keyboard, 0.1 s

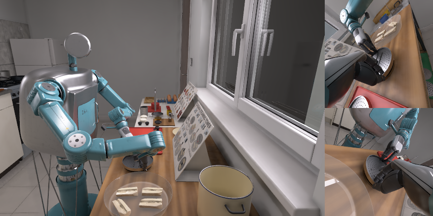R -85 533 816, -1 99 12, -45 -11 89, 0, tips 15 39 124, 21 53 125, 4 54 125. L -171 533 938, 11 99 -5, -66 11 74, 0, tips 15 -39 124, 21 -53 125, 4 -54 125. Base. Camera 573, 0 29 96, 100 -1 0

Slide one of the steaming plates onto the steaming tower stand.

R> r1 L> r1 z2 thumb 0 1 0 index 0 -1 0
